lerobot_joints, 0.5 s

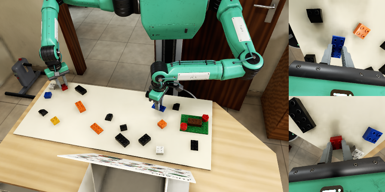R joints 79 107 -103 115 -98 67 -27, 320 -607 42, 1 -1 -100, 60 -80 1, 25. L joints 73 9 -87 96 73 -92 -31, 499 -77 67, 1 0 -100, 89 -46 1, 25. Torso joints 662. Base. Camera 1188 -89 877, -68 -5 -73, -3 100 -5
{"right_j1.pos": 78.8, "right_j2.pos": 106.5, "right_j3.pos": -102.5, "right_j4.pos": 114.8, "right_j5.pos": -97.8, "right_j6.pos": 67.1, "right_j7.pos": -27.1, "right_grip.pos": 22, "left_j1.pos": 73.0, "left_j2.pos": 9.2, "left_j3.pos": -86.6, "left_j4.pos": 96.2, "left_j5.pos": 72.9, "left_j6.pos": -92.0, "left_j7.pos": -31.2, "left_grip.pos": 22, "t1.pos": 662.1, "forward.pos": 0.0, "left.pos": 0.0, "turn_left.pos": 0.0}

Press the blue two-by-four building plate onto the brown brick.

{"right_j1.pos": 78.9, "right_j2.pos": 106.6, "right_j3.pos": -102.5, "right_j4.pos": 114.7, "right_j5.pos": -97.6, "right_j6.pos": 67.2, "right_j7.pos": -27.4, "right_grip.pos": 0, "left_j1.pos": 73.6, "left_j2.pos": 24.1, "left_j3.pos": -83.4, "left_j4.pos": 99.1, "left_j5.pos": 75.2, "left_j6.pos": -91.9, "left_j7.pos": -29.1, "left_grip.pos": 0, "t1.pos": 660.9, "forward.pos": 0.0, "left.pos": 0.1, "turn_left.pos": 0.0}
